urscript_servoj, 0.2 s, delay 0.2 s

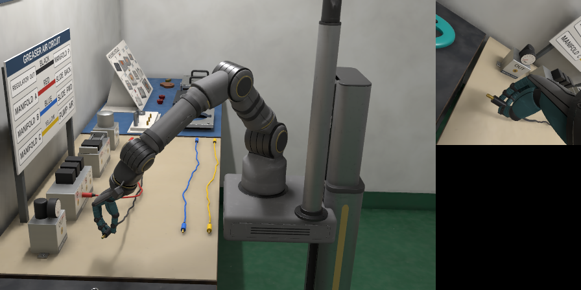R joints -54 34 -11 88 -26 50 88, 458 311 905, -11 11 -99, 89 -44 -14, 7, tips 11 27 104, 22 46 105, 5 46 105. Torso joints 519. Base. Camera 192 1437 1558, 0 -94 -35, -100 -1 3
servoj([-0.9439, 0.5936, -0.1986, 1.5372, -0.4625, 0.8661, 1.5403])
rq_move(234)
set_thumb([0.011, 0.027, 0.104])
set_index([0.022, 0.046, 0.105])
set_middle([0.005, 0.046, 0.105])
set_torso([0.519])
set_base([0.000, 0.000, 0.0000])

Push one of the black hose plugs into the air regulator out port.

servoj([-0.9078, 0.6474, -0.1982, 1.4178, -0.3005, 1.0247, 1.7043])
rq_move(255)
set_thumb([0.016, 0.052, 0.094])
set_index([0.017, 0.035, 0.100])
set_middle([0.004, 0.037, 0.100])
set_base([0.000, 0.000, 0.0001])
